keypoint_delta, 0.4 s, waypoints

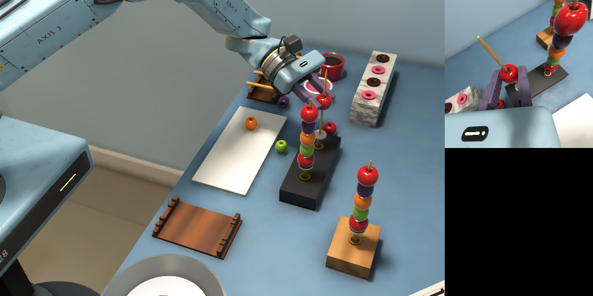R 141 589 749, 62 38 -69, -75 0 -67, 28. Camera 740, -4 68 73, 100 5 0

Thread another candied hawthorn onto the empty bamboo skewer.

R500562500496500497503500503
